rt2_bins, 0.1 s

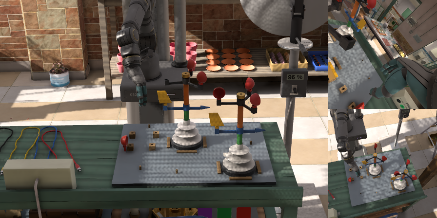R 596 28 1089, 0 1 -100, 96 29 0, 52, tips 13 7 104, 17 72 106, 4 72 105. Base. Camera 2282 190 1891, -89 -4 -45, -3 100 -3

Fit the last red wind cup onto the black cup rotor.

0 127 118 113 128 128 114 91 128 128 128 128 128 128 128 128 128 128 128 128
